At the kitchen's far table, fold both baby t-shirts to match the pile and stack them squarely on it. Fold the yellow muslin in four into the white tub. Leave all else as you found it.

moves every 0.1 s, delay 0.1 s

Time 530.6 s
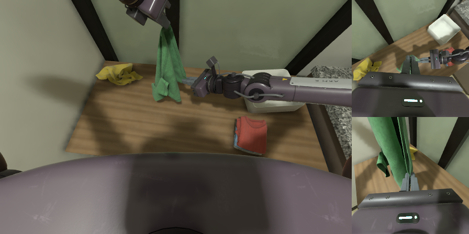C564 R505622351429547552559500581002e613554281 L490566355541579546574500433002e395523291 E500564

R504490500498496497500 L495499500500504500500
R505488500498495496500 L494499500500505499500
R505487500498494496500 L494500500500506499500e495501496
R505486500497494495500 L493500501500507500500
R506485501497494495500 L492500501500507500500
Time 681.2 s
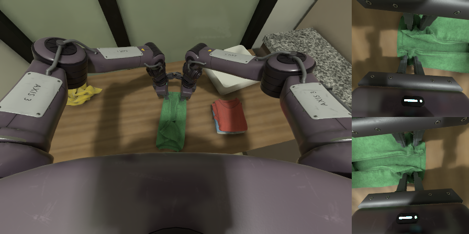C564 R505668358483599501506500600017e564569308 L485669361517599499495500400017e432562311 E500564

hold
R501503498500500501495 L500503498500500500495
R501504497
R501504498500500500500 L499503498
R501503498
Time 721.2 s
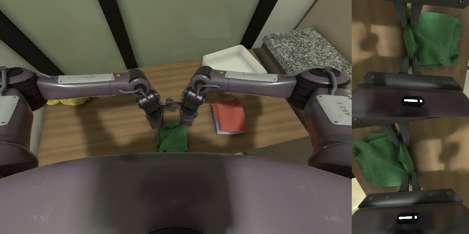C564 R503665318479597490500510600007e583573301 L482665315521598492501492400008e402570298 E500564

R501488497502495499500 L500486499501495500500
R501486497502496499500 L500485499501497501500
R500484497502499500500 L500482498501500501500
R500482495501502500500 L500481498501502501500
R501480495501503499500 L500480497502502501500
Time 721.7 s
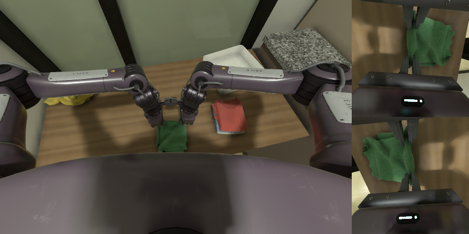C564 R503657316480598493493506600007e585569301 L482656315520598496506494400008e400566298 E500564

R501478495502503499500 L500478496502503501500
R500477494502503499500 L500477497502503501500
R500477494502503499500e501482504 L500477497501503501500
R500477494502503500500e501476505 L500477497501503500500e498486501
R500477494501502500500e500475504 L500478497501503500500e500480503
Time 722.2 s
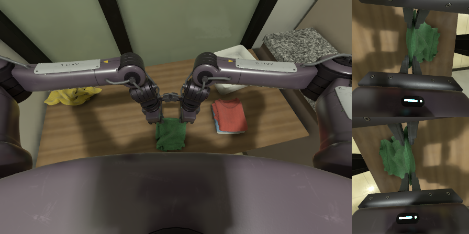C564 R503645314482598498499502600007e587561303 L482644314518598498500498400008e399560299 E500564

R500478494501502499500e498476504 L500479496501502501500e501477504
R500479494501502499500e497480503 L500478496501502501500e502476504
R500479494500502499500e498481502 L500479496501502501500e501477502
R499479495500502499500e497477502 L500479497500502501500e501481502
R500480496501502499500e497475501 L500480497500502501500e502481501
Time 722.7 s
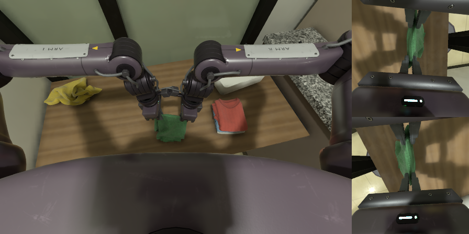C564 R503633311483598500503501600007e586548304 L481632312517599499496500400008e399548300 E500564

R500481497e498476499 L501481498e503478501
R500482497500501500500e500481498 L501482498e501476499
R500482498e500482498 L501483498500501500500e502478498
R501483498e499481497 L500484498e501485498
R500485498e500484497 L500485498e499491498
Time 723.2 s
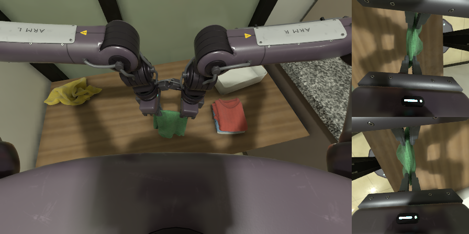C564 R503622310483599501505500600007e586536303 L481622311516599499494500400008e400536299 E500564

R500486499 L500486499
R500488499 L500488499
R500493499 L501493499
hold
L500499499
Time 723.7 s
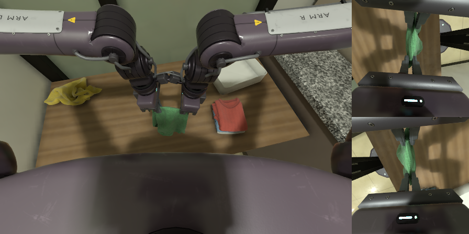C564 R503617310483599501505500600007e586533302 L482616311516599498494499400008e400534298 E500564

hold
hold
hold
R501498499 L500499499
R501493499e500494500 L500493499e500493500
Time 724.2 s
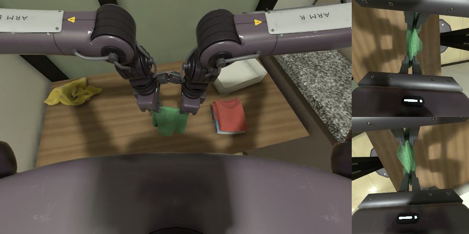C564 R503617310483599501505500600007e586533302 L482616311516599498494499400008e399534298 E500564

R500484499e499486500 L500484499e500485500
R500478498e500481500 L501478499e500481500
R500477498e500480500 L501477498e500481500
R500479499e500482500 L500479498e500482500
R500485499e499485501 L500485499e500484501
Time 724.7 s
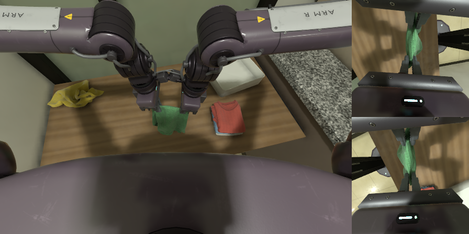C564 R503615310483599501505500600007e586531302 L482614311517599499494500400008e399532298 E500564

R501493499e499490502 L500493499e501489502
hold
R500500499
hold
hold
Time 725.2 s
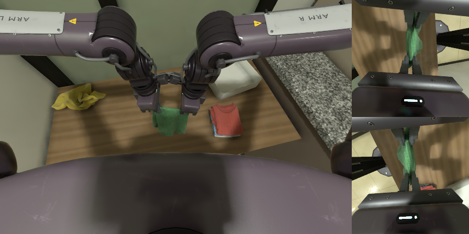C564 R503617310483599501505500600007e586533302 L482617311516599498494499400008e400534298 E500564

hold
hold
hold
hold
hold
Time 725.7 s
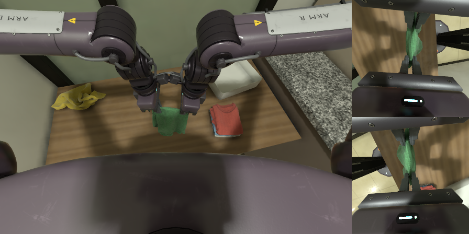C564 R503617310483599501505500600007e586533302 L482617311516599498494499400008e400534298 E500564

hold
L500499499
hold
hold
hold
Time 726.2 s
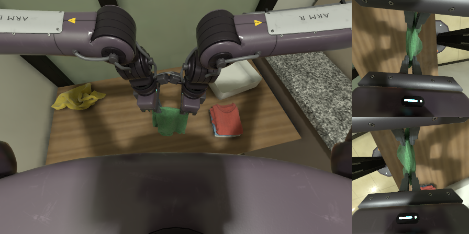C564 R503617310483599501505500600007e586533302 L481617311516599498494499400008e399534298 E500564

B500499500
B499494501
B498484502
B498473503
B497463504
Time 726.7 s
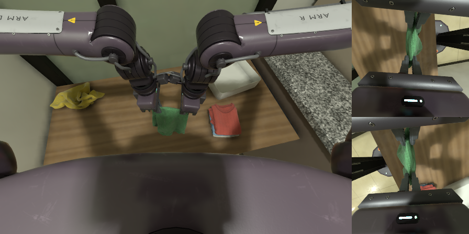C564 R504617310484599501505500600007e589533302 L483617311517599498494499400008e402534298 E500564

B496455505
B495448506
B495444506
B495441507
B495440507
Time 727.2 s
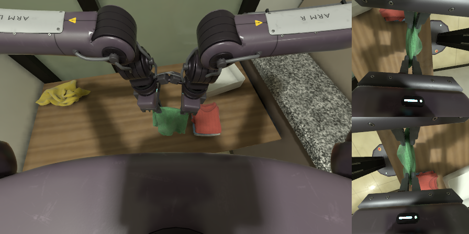C564 R503617310483599501505500600007e583533302 L482617311516599498494499400008e397534299 E500564

B494442507
B495445506
B496450506
B496456505
B496464504
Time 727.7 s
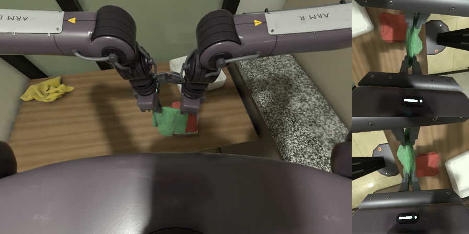C564 R502617310483599501505500600007e585533302 L481617311516599498494499400008e398534298 E500564

B498474503
B499484502
hold
hold
hold
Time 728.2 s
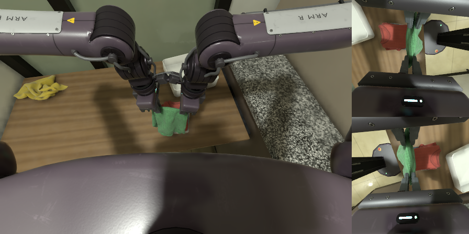C564 R502617310483599501505500600007e584533302 L481617311516599498494499400008e398534298 E500564

hold
hold
hold
hold
hold
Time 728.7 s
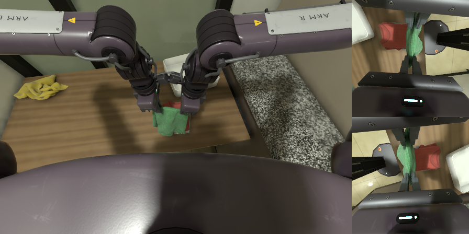C564 R503617310483599501505500600007e586533302 L481617311516599498494499400008e399534298 E500564

hold
hold
hold
hold
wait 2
R502499504 L502499504
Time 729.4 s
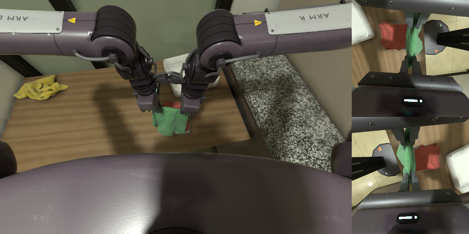C564 R503617310483599501505500600007e586533302 L481617311516599498494499400008e399534298 E500564

R504500510 L504499510
R506500513500501500500 L505500513500501500500
R506500514 L505500514
R506500514500501500500 L505500515
R505499515 L505499515
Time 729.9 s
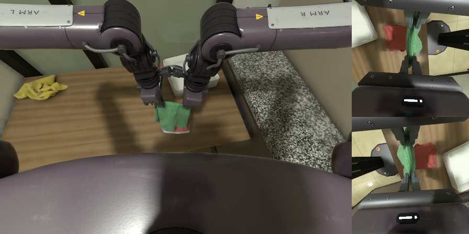C564 R505617317483599501506500600007e587534301 L484617319516599498493499400008e403534300 E500564

R505499517500501500500 L505499516501501499500
R505500518500502500500 L505500518
R504500519 L504501520
R504500520 L503500521
R503500521501501500500 L502500521
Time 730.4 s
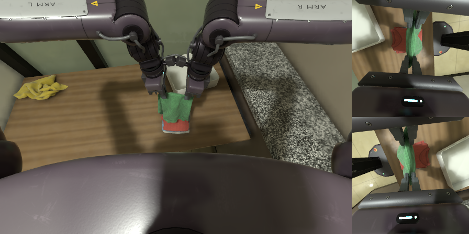C564 R508617328483599501508501600007e587534302 L486617330517598498492500400008e407534303 E500564

R502500521e493498503 L502500521500501500500e512497505
R501501521e491497504 L501501521
R501501522 L501501523501500500500
R500502523 L501502523
R500502523 L500502523
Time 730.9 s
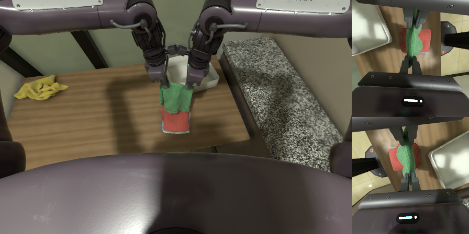C564 R509619341483599501509500600007e583534304 L487619343517599498491500400008e414534305 E500564

R500502522 L500502522
R501503521 L500503521
R501504520 L500504520
R501506520 L501505519
R501508519500500500500 L501507520
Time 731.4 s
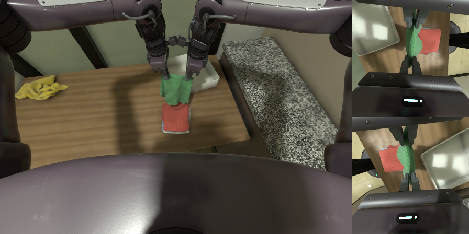C564 R509621353483599502509500600007e577536306 L487621355517598498491500400008e421535308 E500564

R501510518 L500510519
R500511513 L500512513
R500512507501500500500 L500512507
R500512502502500500500 L500512502502500500500
R500513499503500500500 L500513499503500500500
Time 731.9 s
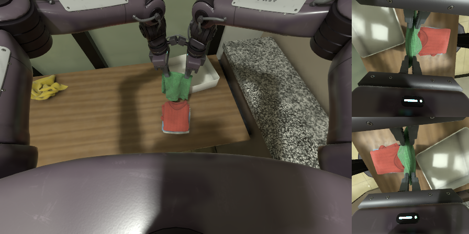C564 R509628360483599502509499600007e573539308 L488628362517598499491501400008e426539309 E500564

R500514497 L499514497
R500512498502500500500e497503501 L499512498502499499500
R500507499e496500501 L500507499
Re497502501 L500502498
hold
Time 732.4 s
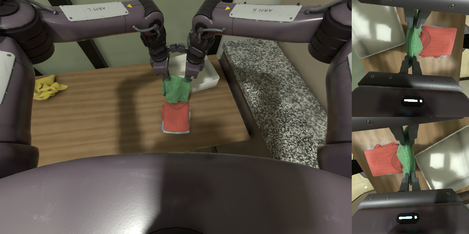C564 R509633360483598505509497600007e573541308 L488633362518598502492504400008e424542309 E500564

hold
hold
hold
hold
hold
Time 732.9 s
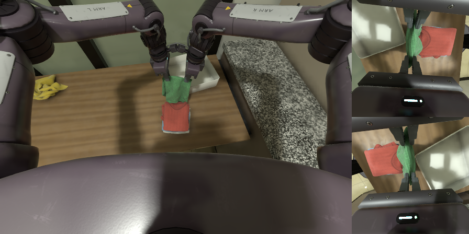C564 R509633360483598505509497600007e573541308 L488633361518598502491504400008e424542309 E500564

hold
hold
hold
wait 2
R500500495501500500500 L499500495501501500500e502497500
R500501491503500500500 L499501492503501500500
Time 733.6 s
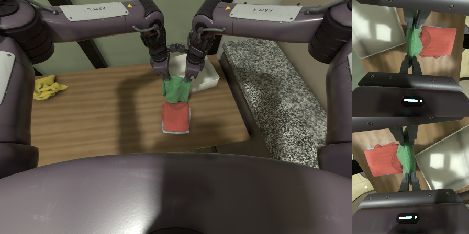C564 R509633359483598505509496600007e574541308 L488633361518598502491504401008e424541309 E500564

R500502490504500499500 L499501490503500500500
R500502489503501499500 L499502489503500500500
R500502489503501500500 L499503488504500500500
R500502488504500500500 L500503488504500500500
R501503487504500499500 L500502488504500500500
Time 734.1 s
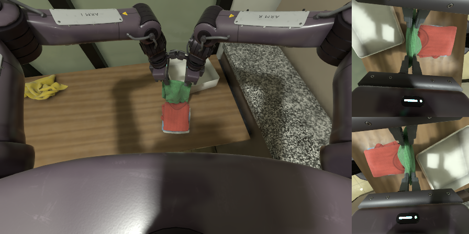C564 R509634354484598511510490599006e578541307 L487634356518598508490510401008e419541308 E500564

R500503487504500499500 L500502487504500500500
R500503487504500500500 L499502486504500499500
R500502486505500500500 L499502486505500499500
R499502485505500499500 L500502486505500499500
R499503485505500499500 L499502485505500500500
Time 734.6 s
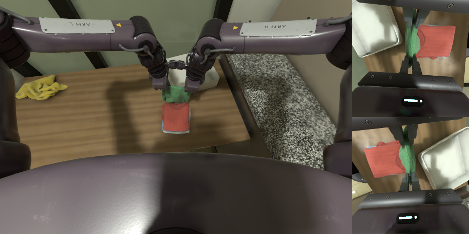C564 R509636347485597521510481598006e583542305 L487636349519597517491519402008e412542306 E500564

R500503484505500500500 L499503485505500500500
R500503484505500500500 L499503485505500499500
R500504485505500499500 L500503485505500499500
R499504485505500499500e500500500 L499504485506500500500
R499504485506500499500 L499505485506500500500
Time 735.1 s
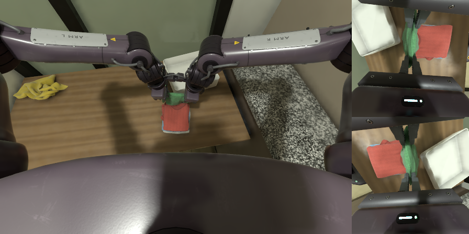C564 R508639339486594530509471595006e585543304 L487638341520594527491529405008e407544304 E500564

R500505485506500499500 L499506485506500499500
R500507485506500500500 L499507484506500499500
R500508485506500500500 L500507485506500499500
R500508485506500499500 L499507486506500500500e499504501
R499508486506500499500 L499508486506500500500e500504501
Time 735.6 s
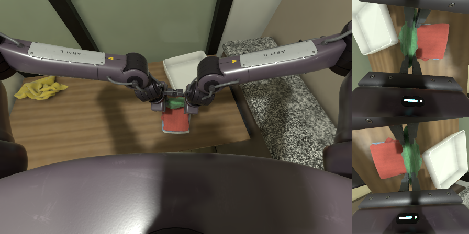C564 R508643331487590541509460591006e585546305 L486643333521591537491539408008e405547303 E500564

R500509487506500499500 L500509486506500500500
R500509487505500500500 L500509487506500499500
R499509487505500500500e493506503 L499509488506500499500
R500510488505500499500 L500509488506500499500
R500510489505500499500 L499510489505500500500
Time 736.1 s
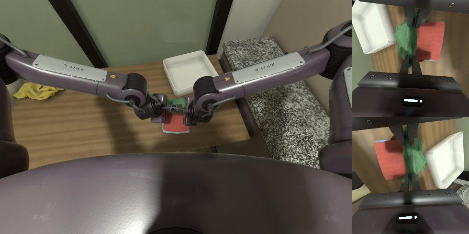C564 R508648325488586550508451587006e581550306 L486648327522586547492549413008e404551303 E500564

R500510490505500499500 L500510490505500500500
R500511491505500499500 L500511491505500499500
R500511491505500500500 L500510492505500499500
R500510492505500500500 L500510492505500500500
R500510492504500500500 L500510492505501500500
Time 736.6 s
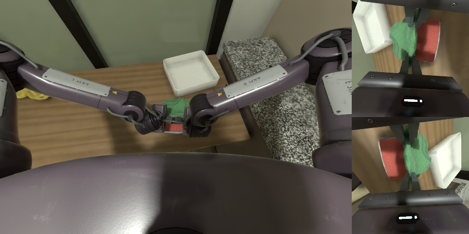C564 R508654321488581558508443582006e577556307 L486654323522581554492557418008e405556303 E500564

R500510493503500499500 L500510493504501499500
R500509494503500499500 L500509494503500499500
R500509494503500500500 L500508494503500500500e500509499
R500508495503500500500 L500508495503500500500e500510498
R500507495502500500500 L500508495e503508499
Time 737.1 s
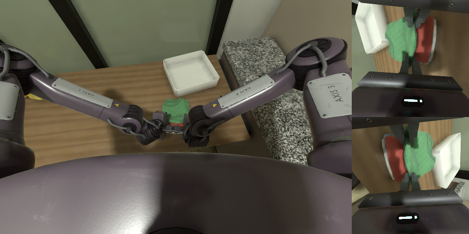C564 R508659318489578562507439579006e574561308 L486659320523578558492561421008e406559303 E500564

R500507495502500500500 L500507496502500500500e504505501
R500504497 L500504497
hold
hold
hold
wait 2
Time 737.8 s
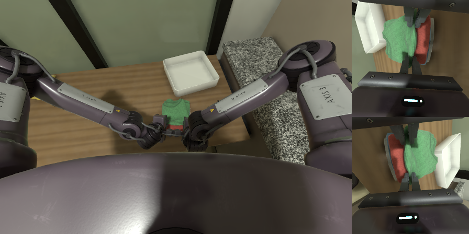C564 R508662317489576563507437577006e571562308 L486662319523577560492563422008e407562303 E500564

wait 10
R501501499 L501501499501500500500
R501502498501499500500 L501502498502499499500
R500503498502499500500 L501503497
R500504497502499500500 L501504497502499500500
R501504497502499499500 L501504497503499500500
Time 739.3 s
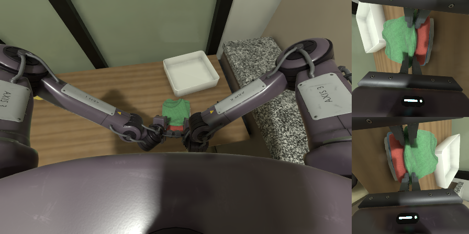C564 R508663317488575565507435576006e570562309 L486663318523576561494564424008e409562304 E500564

R501503497502499499500 L501504497
R500504497502499500500 L501504497502499499500
R500503497502500500500 L500503496503499499500
R500502497502500500500 L500502497
R500502497 L500502498502500500500
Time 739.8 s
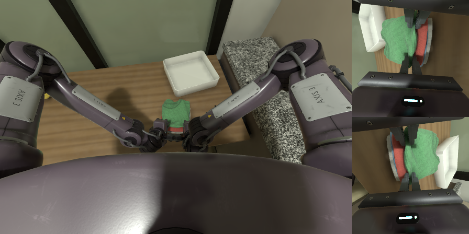C564 R508665316488573567505433574006e567563309 L486665317522572565495568427008e415562307 E500564

R500501498501500500500 L500502498
hold
hold
hold
R500499499500500500505 L500500499500501500510
R500499500500500500510 L500499500500501501509
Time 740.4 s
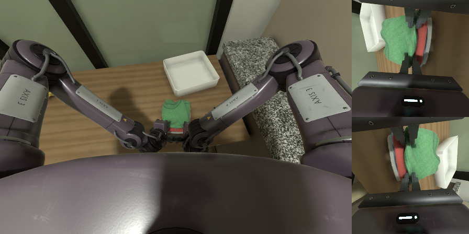C564 R508666315488572568505432573006e566564309 L486666317523572566495569427008e418562307 E500564

hold
R500498500500500500515 L500499500500499500507
R500498500 L500498500
R500498500 L500498500500500500500
L500499500
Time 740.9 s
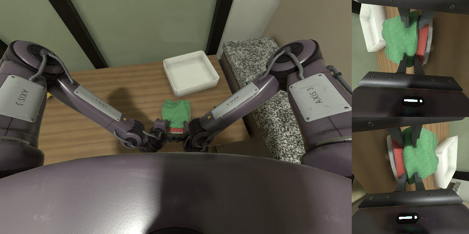C564 R508665316488572568505432573021e566563309 L486665317522572566495568427017e416562307 E500564

hold
hold
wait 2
R500499494 L500499494
R500499489 L500499489
R500498486 L500498486e497505498
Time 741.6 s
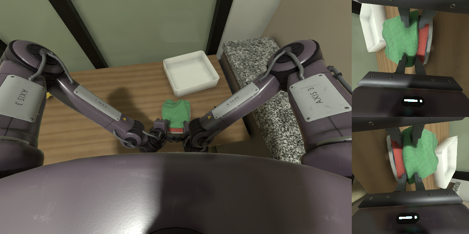C564 R508665314488572568505432573021e567565309 L486665316522572566495568427022e417562307 E500564

R500497484 L500497484499500500500e487512493
R499496482499500500500 L499496482498500500500e487511493
R498494481497500500500 L499494481497500500500e488506494
R499492484495501500500 L500493484496500500500e481507490
R500490489495501501500 L501491487495500500500e470511483
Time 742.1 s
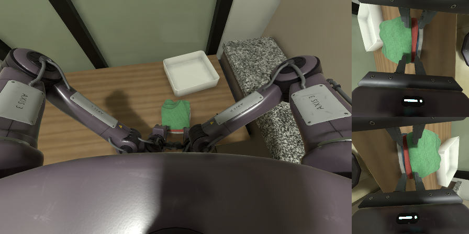C564 R508663306488574566505434575021e573572306 L486663308522574564495566425022e413565305 E500564

R500490492494500501500 L502490490493500500500e462517474
R499489495493499501500 L501489495493500500500e460523466
R498488496493500501500 L501488496494500500500e465528462
R499487496494500500500 L499487497494501500500e473529461
R500487497494500500500 L500487498494501500500e484530465
